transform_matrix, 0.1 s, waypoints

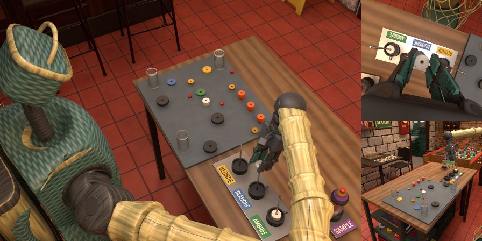R 556 -334 1040, -31 7 -95, 23 97 0, 29. Base. Camera -52 -792 2124, 37 54 -76, 77 -63 -7
matrix: -0.921 0.231 -0.313 0.556 0.219 0.973 0.072 -0.334 0.321 -0.002 -0.947 1.040; gripper: 0.029
base: 0.000 0.000 0.000

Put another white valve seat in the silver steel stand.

matrix: -0.922 0.223 -0.318 0.556 0.211 0.975 0.072 -0.333 0.326 -0.001 -0.945 1.035; gripper: 0.020
